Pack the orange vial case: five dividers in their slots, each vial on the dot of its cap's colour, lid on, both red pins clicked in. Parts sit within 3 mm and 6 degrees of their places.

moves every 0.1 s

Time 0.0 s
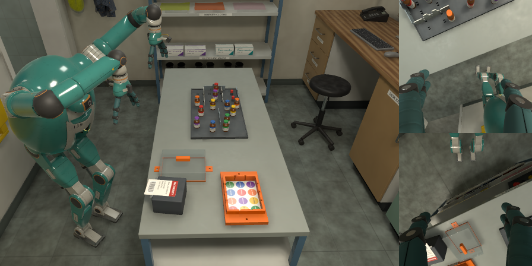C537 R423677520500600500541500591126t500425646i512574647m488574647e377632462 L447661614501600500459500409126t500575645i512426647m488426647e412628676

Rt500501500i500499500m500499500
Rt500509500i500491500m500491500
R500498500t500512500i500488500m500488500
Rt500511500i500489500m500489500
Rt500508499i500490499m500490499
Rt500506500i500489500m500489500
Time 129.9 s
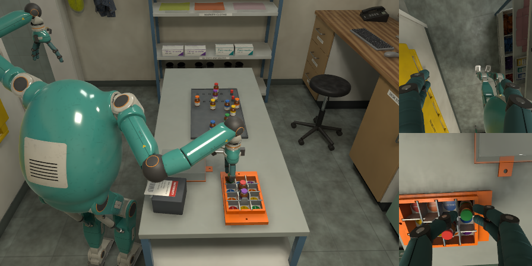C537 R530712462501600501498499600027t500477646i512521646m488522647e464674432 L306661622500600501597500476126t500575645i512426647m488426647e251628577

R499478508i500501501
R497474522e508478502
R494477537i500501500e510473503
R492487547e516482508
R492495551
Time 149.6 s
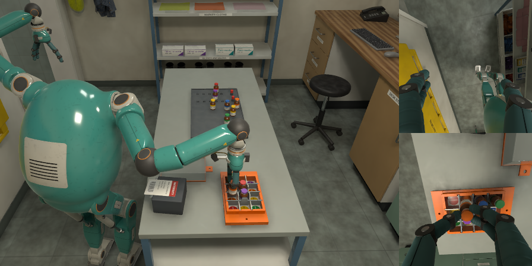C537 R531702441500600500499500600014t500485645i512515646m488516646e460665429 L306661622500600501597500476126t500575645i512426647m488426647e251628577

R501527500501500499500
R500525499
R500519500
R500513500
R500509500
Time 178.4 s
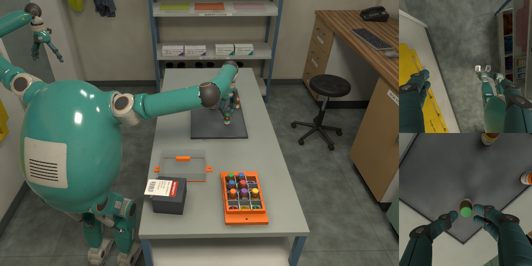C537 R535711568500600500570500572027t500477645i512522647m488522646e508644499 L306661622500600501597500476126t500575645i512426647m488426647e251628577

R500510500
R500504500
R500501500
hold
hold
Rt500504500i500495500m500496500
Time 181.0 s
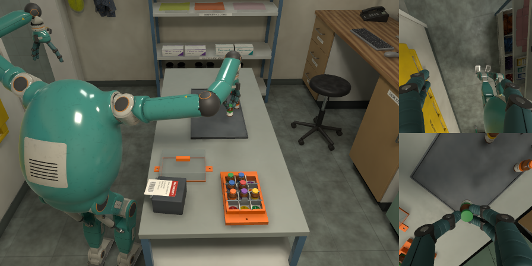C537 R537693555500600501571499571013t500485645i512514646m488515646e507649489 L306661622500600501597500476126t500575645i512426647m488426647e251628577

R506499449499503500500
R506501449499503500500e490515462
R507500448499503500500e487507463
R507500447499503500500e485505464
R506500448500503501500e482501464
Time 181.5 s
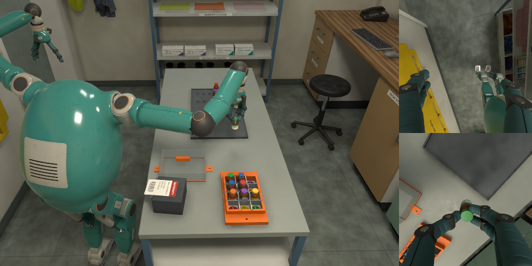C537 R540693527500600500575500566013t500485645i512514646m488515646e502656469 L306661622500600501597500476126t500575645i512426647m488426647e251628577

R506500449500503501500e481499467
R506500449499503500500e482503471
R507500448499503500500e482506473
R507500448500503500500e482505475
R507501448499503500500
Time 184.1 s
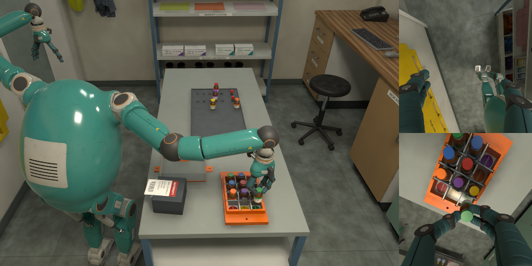C537 R551703432500600500586500552013t500485645i512514646m488515646e479660440 L306661622500600501597500476126t500575645i512426647m488426647e251628577

R500527499
R500523500500501500500
R500516501
R500511500500500500500
R499506500
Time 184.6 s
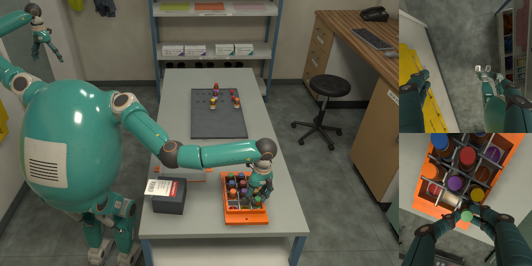C537 R551713431500600500586500551013t500485645i512514646m488515646e478666439 L306661622500600501597500476126t500575645i512426647m488426647e251628577

hold
R500501500
hold
hold
Rt500505498i500495498m500496499
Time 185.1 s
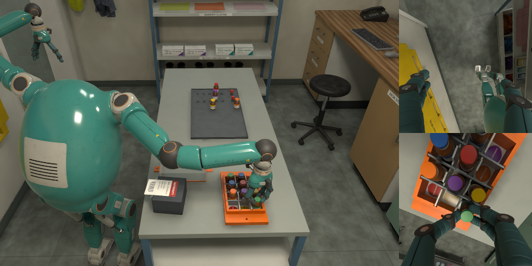C537 R551714431500600500586500551013t500485645i512514646m488515646e478667439 L306661622500600501597500476126t500575645i512426647m488426647e251628577

Rt500499500i500500501m500499500
Rt500498500i500502500m500502500
Rt500498500i500503500m500503500
Rt500497500i500504500m500504500
Rt500497500i500504500m500504500
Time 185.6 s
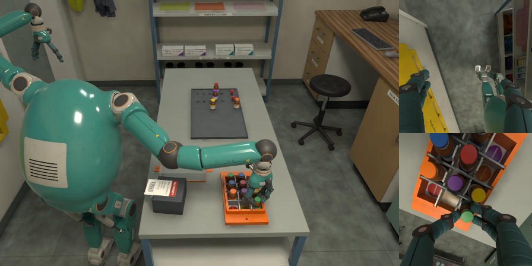C537 R551714431500600500586500551020t500481645i512518646m488519646e478667439 L306661622500600501597500476126t500575645i512426647m488426647e251628577

Rt500497500
Rt500497500i500503500
Rm500501500
hold
Rm500501500
Rt500499501
R500495500
R500486500
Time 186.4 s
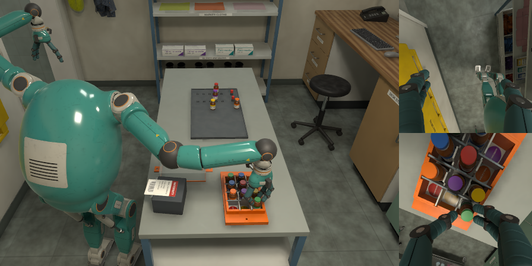C537 R551713431500600500586500551027t500477645i512521646m488522646e478666439 L306661622500600501597500476126t500575645i512426647m488426647e251628577

R498477508
R496472521
R493476536
R491487546500501500500
R490496551500503501500
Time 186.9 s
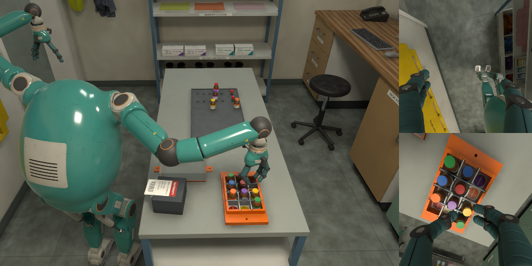C537 R548702448500600500587500550027t500477646i512521646m488522646e477663438 L306661622500600501597500476126t500575645i512426647m488426647e251628577

R490499553500503501500
R490500553500502500500
R490500554501502500500e507503506
R490500554501503501500
R490500553501503501500
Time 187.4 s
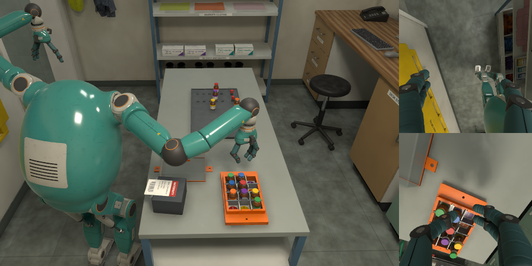C537 R543702477500600500589500546027t500477646i512522646m488522646e480665441 L306661622500600501597500476126t500575645i512426647m488426647e251628577

R490499553501503500500e513494511
R490500553500503500500e515487513
R490500553500503500500e517488516
R490500553501502501500e519493520
R490500553501502501500
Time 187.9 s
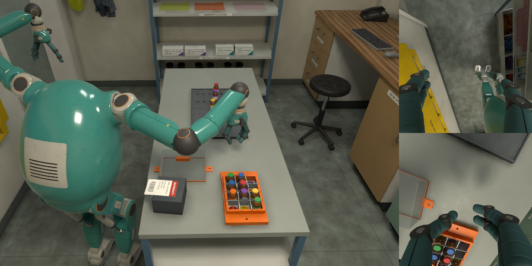C537 R537702505500600500591501542027t500477646i512522646m488522646e489661449 L306661622500600501597500475126t500575645i512426647m488426647e251628577

R490500553501503500500
R490499553501503500500
R490500553500502500500
R490500553500502500500
R490500553500503500500
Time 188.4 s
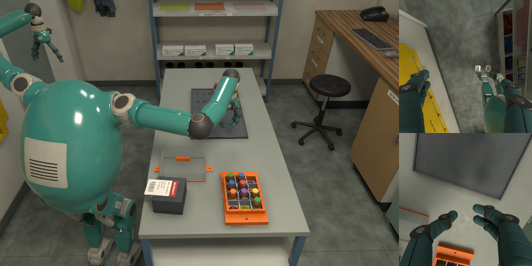C537 R532702534500600499593500537027t500477646i512522646m488522646e500657466 L306661622500600501597500476126t500575645i512426647m488426647e251628577

R490500553501503500500e516482539
R490500554501502500500e514484540
R490500553501502500500
R490499553501503500500
R489499552500503500500
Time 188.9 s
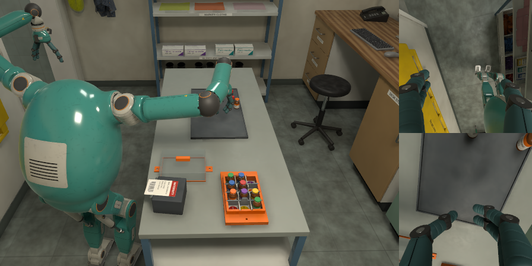C537 R526702563500600500595500532027t500477646i512522646m488522646e507648488 L306661622500600501597500476126t500575645i512426647m488426647e251628577

R489499553500502500500
R490500553501502500500
R490500553501503500500
R490502553
R489504553500502500500e487491554
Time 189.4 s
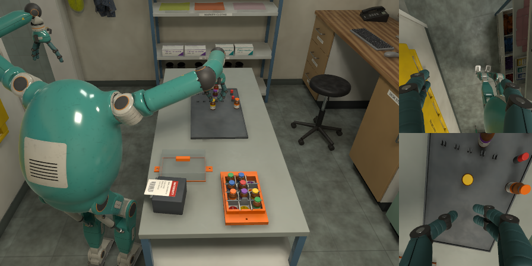C537 R521702592500600500596500528027t500477646i512522646m488522646e505636516 L306661622500600501597500476126t500575645i512426647m488426647e251628577

R491507545e487497546
R494512531
R497510518
R499506506501500500500
R500501501
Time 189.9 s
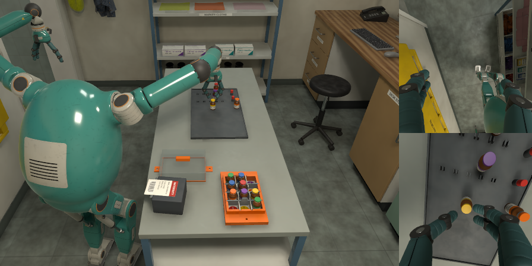C537 R519706604500600500596500527027t500477646i512522646m488522646e500636532 L306661622500600501597500475126t500575645i512426647m488426647e251628577

hold
hold
R500507500
R500514501
R500516501
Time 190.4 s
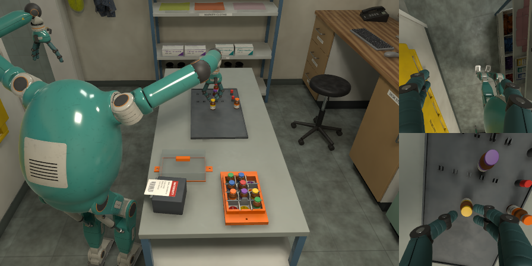C537 R518710604500600500596500527027t500477646i512522646m488522646e500637533 L306661622500600501597500476126t500575645i512426647m488426647e251628577

R500513500
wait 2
R500500500
hold
Rt500505500i500496500m500497501
Rt500506500i500495500m500496501
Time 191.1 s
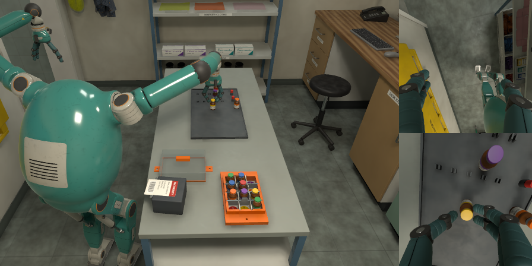C537 R518713604500600500596500527026t500478646i512521646m488521646e500638533 L306661622500600501597500476126t500575645i512426647m488426647e251628577

Rt500506500m500496500
Rt500502500i500499500
Rt500504498i500497499m500496499
Rt500509497i500493498m500493498
Rt500513495i500490497m500490497
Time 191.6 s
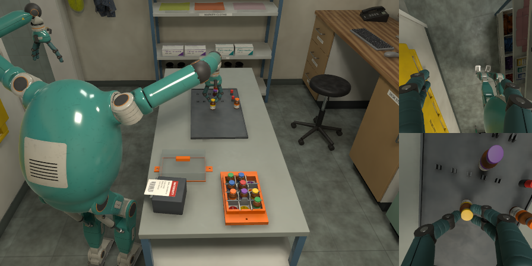C537 R518713604500600500596500527015t500484645i512516646m488517646e500638533 L306661622500600501597500476126t500575645i512426647m488426647e251628577

Rm500490497
Ri500491497
hold
hold
R500491500t500510496i500492497
R500480500m500492497
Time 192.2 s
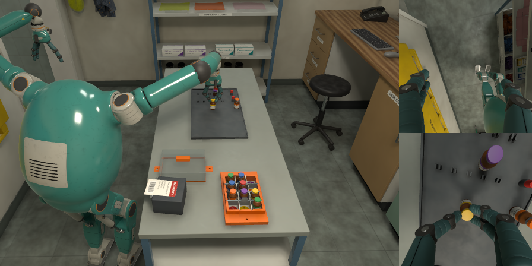C537 R518713604500600500596500527013t500485645i512515646m488516646e500637533 L306661622500600501597500476126t500575645i512426647m488426647e251628577

R500466498t500509496
R501458493
R503462478
R505475462499501500500
R506488451499502500500t500511496m500491497
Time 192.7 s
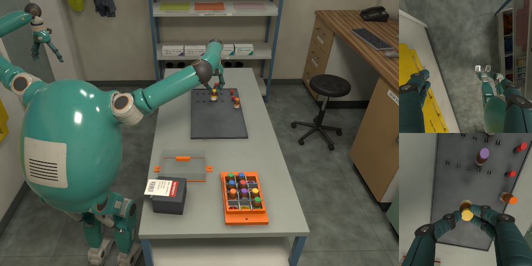C537 R520694595500600500596500527013t500485645i512515646m488516646e502634522 L306661622500600501597500476126t500575645i512426647m488426647e251628577

R507496448500502500500
R507500448500502500500i500491497
R507500448499503500500
R507500448499503500500i500492498e504526455
R507500447499502500500t500510496e500525456
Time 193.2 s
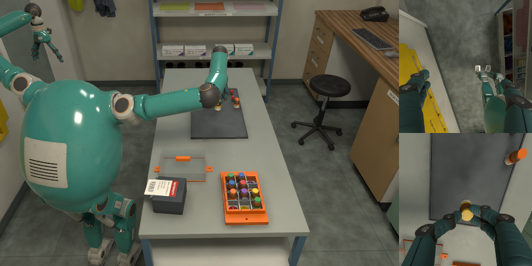C537 R523693567500600500598500522013t500485645i512515646m488516646e508646495 L306661622500600501597500476126t500575645i512426647m488426647e251628577

R507500447499502500500e496525456
R507500448499503500500t500509497i500493497m500492497e493523459
R506500448499503501500t500508497e488513458
R506500448499502501500i500494497m500493497e484502458
R507500448499502500500t500508497i500495498m500494498e482502460
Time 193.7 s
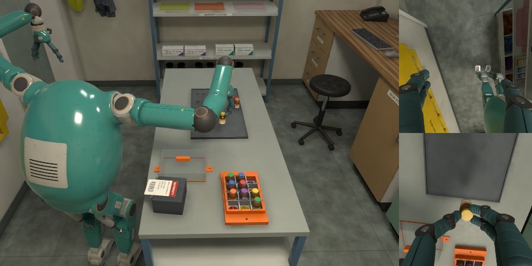C537 R527693539500600500598500518013t500485645i512515646m488516646e503655471 L306661622500600501597500476126t500575645i512426647m488426647e251628577

R507500448500503500500e481509462
R507500448500503500500t500509497i500493498m500492498e480511465
R507500448499502500500t500509496m500492497e476500465
R506500448499502500500e475497468
R506499449500503500500t500509497e476502472
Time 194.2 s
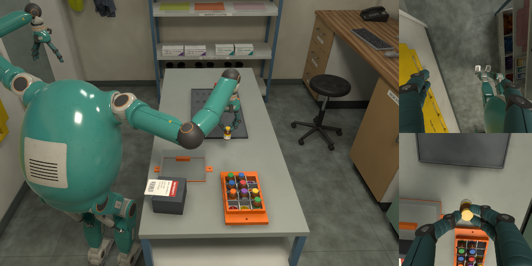C537 R530693510500600500599500513013t500485645i512515646m488516646e491657451 L306661622500600501597500476126t500575645i512426647m488426647e251628577

R507500448500503500500
R507501448499502500500
R507500448499502500500
R507500448500503500500t500508497i500494498m500493498
R507500448500503500500t500507497i500495498m500494498
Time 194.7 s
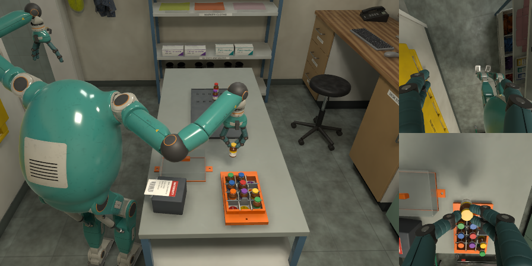C537 R534693482500600500600500508013t500485645i512515646m488516646e479660440 L306661622500600501597500476126t500575645i512426647m488426647e251628577

R506500448499502500500
R506500448499502500500
R507500448499503500500
R507500449
R507500448500502500500t500508497i500494498
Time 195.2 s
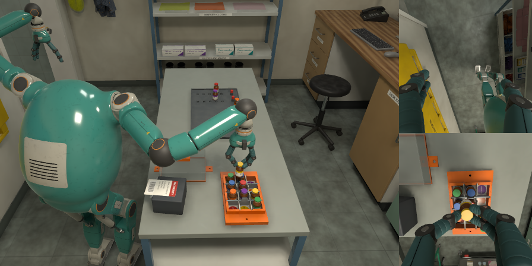C537 R537693454499600499600501504013t500485645i512515646m488516646e471660434 L306661622500600501597500476126t500575645i512426647m488426647e251628577

R507502449500502499500m500493498
R506505451499502499500
R505509463
R503512477
R502509490
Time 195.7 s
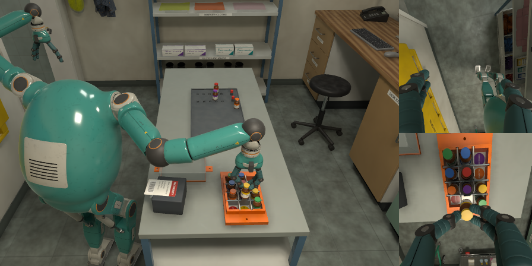C537 R540696432499600499600501502013t500485645i512515646m488516646e469659433 L306661622500600501597500476126t500575645i512426647m488426647e251628577

hold
hold
hold
R500508501499501499500
R501517501
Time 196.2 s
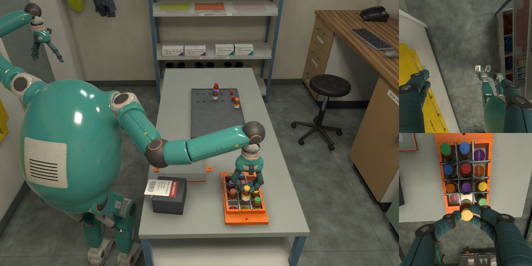C537 R540698431500600498600500501013t500485645i512515646m488516646e468660433 L306661622500600501597500476126t500575645i512426647m488426647e251628577

R501524501
R500527500499500499500t500507498i500495499m500494498
R500525500
R500520500
R500514500t500506498
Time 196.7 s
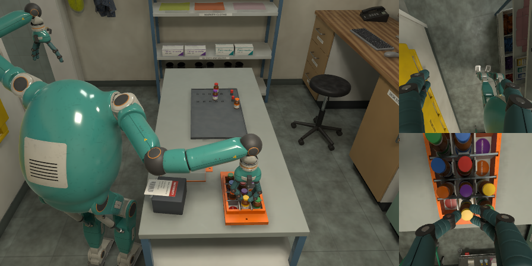C537 R541711431501600497600499501014t500485646i512515647m488516646e467667432 L306661622500600501597500476126t500575645i512426647m488426647e251628577

R500509501t500505498i500496498m500495498
Rt500504499i500497499m500496499
R500501500t500503499i500498500m500497499
Rt500504498i500498499
hold
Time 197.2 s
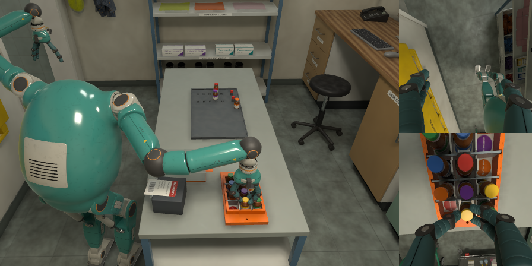C537 R540713432501600497600499501014t500484646i512516647m488516646e466669432 L306661622500600501597500476126t500575645i512426647m488426647e251628577

Rt500503499i500498499m500497499
Rt500501500i500499500m500499500
R500501500t500499500i500501500m500501500
Rt500498500i500502500m500502500
Rt500496500i500504500m500503500
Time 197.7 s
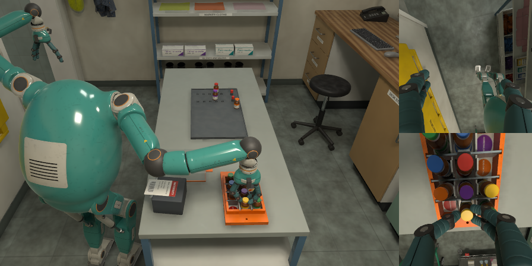C537 R541713432501600497600499501017t500483645i512517646m488517647e466669432 L306661622500600501597500476126t500575645i512426647m488426647e251628577

Rt500495500i500505500m500504500
Rt500495500m500505500
Rm500503500
hold
hold
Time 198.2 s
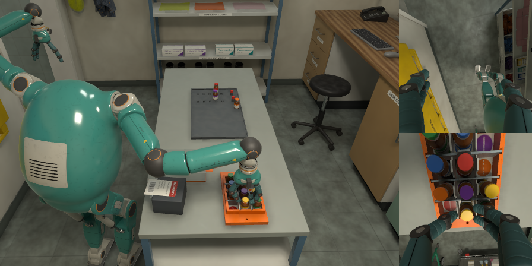C537 R541713432501600497600499501027t500477646i512521646m488522647e466669432 L306661622500600501597500476126t500575645i512426647m488426647e251628577

R500495500
R500488500
R500481500
R500477500
R500479500
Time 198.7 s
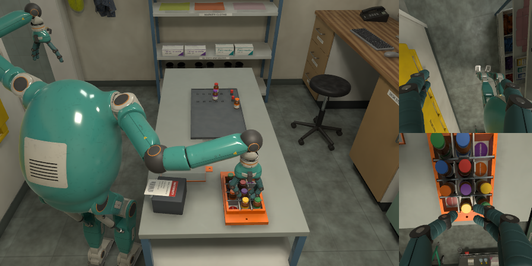C537 R541705432502600497600498501028t500477646i512522646m488522647e467665432 L306661622500600501597500476126t500575645i512426647m488426647e251628577

R500484500
R500491500
hold
hold
hold
B504501500
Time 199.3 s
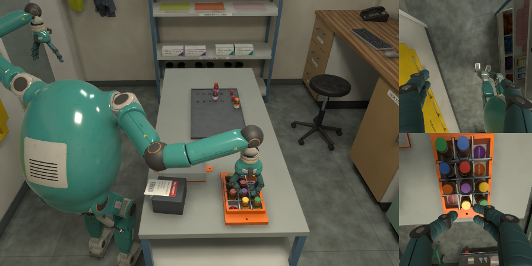C537 R541702432501600497600499501028t500477646i512522646m488522647e467662432 L306661622500600501597500476126t500575645i512426647m488426647e251628577

B516505500
B531509500
B539512499
B538512499
B527508500
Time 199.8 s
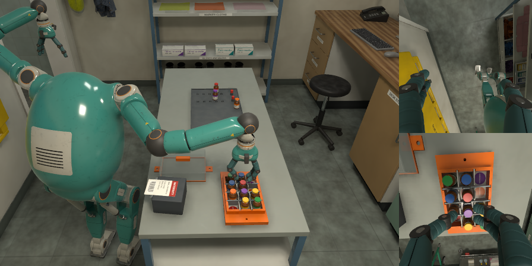C537 R539701450501600497600499501028t500477646i512522646m488522647e466662448 L305662641500600500597500475126t500575645i512426647m488426647e250628593

hold
hold
hold
hold
hold
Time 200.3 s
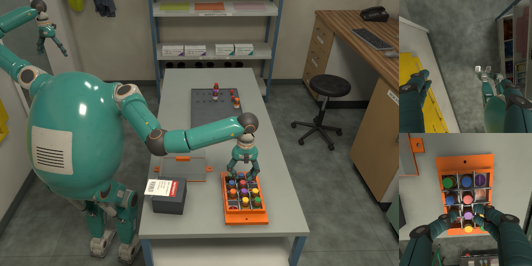C537 R540702449501600497600499501028t500477646i512522646m488522647e467662450 L305661640500600501597500475126t500575645i512426647m488426647e250628595

hold
hold
R499500510
R497500525500501500500
R496500539500502500500
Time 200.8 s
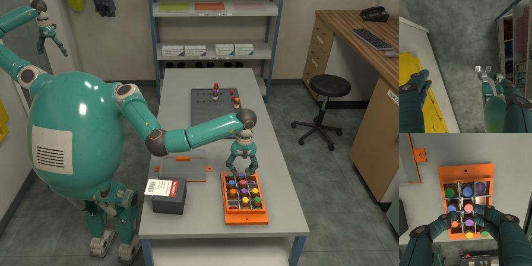C537 R539702457502600497600498500028t500477646i512522646m488522647e466663451 L305661641500600501597500475126t500575645i512426647m488426647e250628595

R496500547500502500500
R496500551500502501500
R495500552501502501500
R495500553501503500500
R495500553501503500500
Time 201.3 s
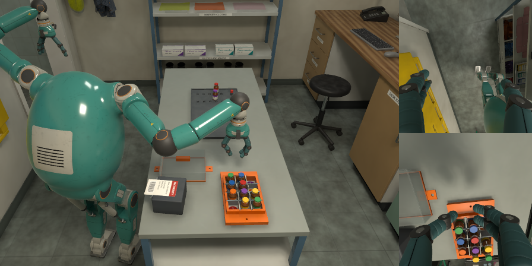C537 R536702485502600497600498495028t500477646i512522646m488522647e471665453 L305661641500600501597500475126t500575645i512426647m488426647e250628595

R495500552501502501500
R495499552501502501500
R495499553501502500500e519487514
R495500553501502500500e520483516
R495501552500502500500
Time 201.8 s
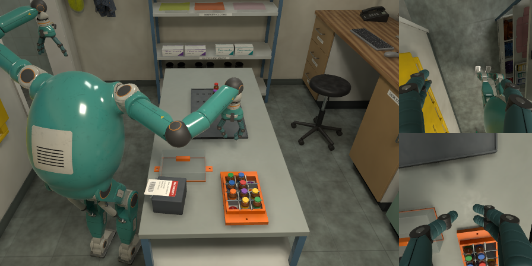C537 R534702513501600498600499492028t500477646i512522646m488522647e481662461 L305661641500600501597500475126t500575645i512426647m488426647e250628595

R496500552501503500500
R496500552
R495500552501502501500
R494500553501502501500
R495500553501503500500
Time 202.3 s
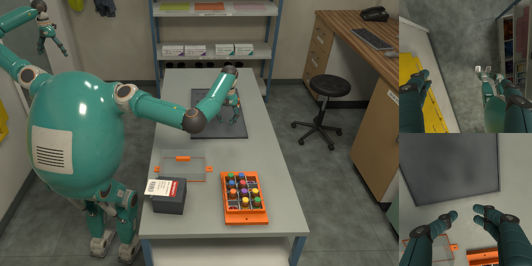C537 R531702539500600499599500488028t500477646i512522646m488522647e495658476 L305661641500600501597500475126t500575645i512426647m488426647e250628595

R495499552
R495499552500502500500
R495500552500502500500
R495500553501502500500
R495500553501502500500
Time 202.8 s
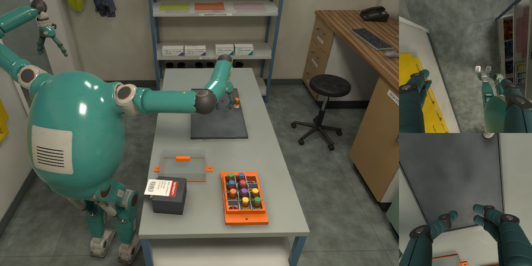C537 R529702567500600499599500484028t500477646i512522646m488522647e505651497 L305661641500600501597500475126t500575645i512426647m488426647e250628595

R495500553501503500500
R495500552
R495499552501502500500
R495500552501502500500
R495500552501502500500
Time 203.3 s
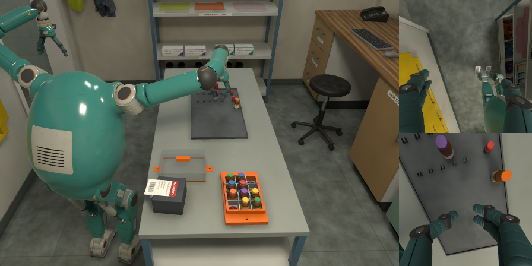C537 R526702598500600499598500479028t500477646i512522646m488522647e506640524 L305661641500600501597500475126t500575645i512426647m488426647e250628595

R495500552501502500500e490487553
R495501552501502500500e487492554
R495503552500502500500e484499555
R495504550501502500500e481501553
R496511537e484505540
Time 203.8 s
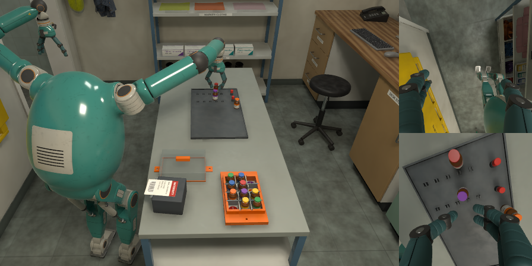C537 R523703625500600500597500475028t500477646i512522646m488522647e498637554 L305661641500600501597500475126t500575645i512426647m488426647e250628595

R498512524e489506526
R499508511e495504513
Re499501502
hold
hold
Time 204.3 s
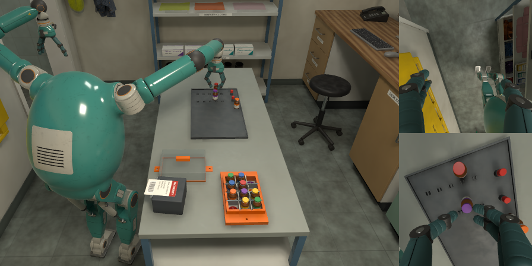C537 R523706629500600500597500475028t500477646i512522646m488522647e495638561 L305661641500600501597500475126t500575645i512426647m488426647e250628595

R501509500
R502516500
R502517499
R501513499
R500507500
